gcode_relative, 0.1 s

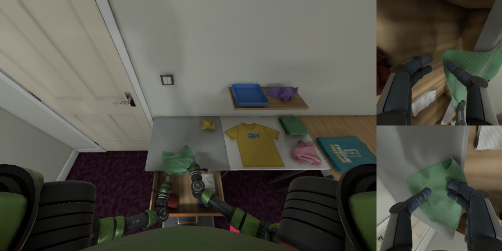R 385 -23 828, 53 13 -84, -85 -1 -53, 31, tips 0 -24 146, 12 23 147, -12 23 147. L 296 129 752, 64 -12 -76, 77 1 64, 26, tips 0 22 145, 12 -21 147, -12 -21 147. Base. Head 0 55. Camera 103 1 1716, 57 0 -82, 0 -100 0

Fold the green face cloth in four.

T1 G91 G1 X0.0 Y0.0 Z0.0 A0.0 B0.0 C0.0 S35.4
T2 G91 G1 X0.7 Y-0.5 Z-0.5 A-0.3 B-0.2 C-0.2 S26.2
